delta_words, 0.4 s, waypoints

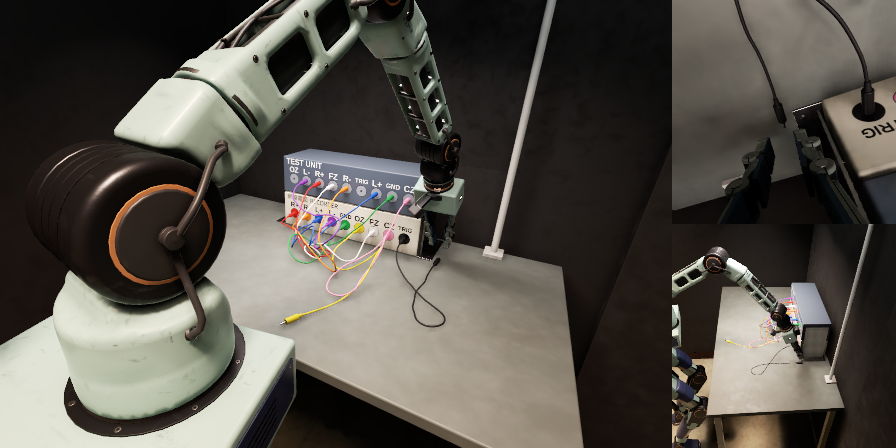R 274 365 790, 25 89 37, -83 0 55, 25. Base. Camera 444, 1 39 92, 100 -3 0

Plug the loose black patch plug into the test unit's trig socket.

R left 2 down 58 near 2 close 5 B500500500
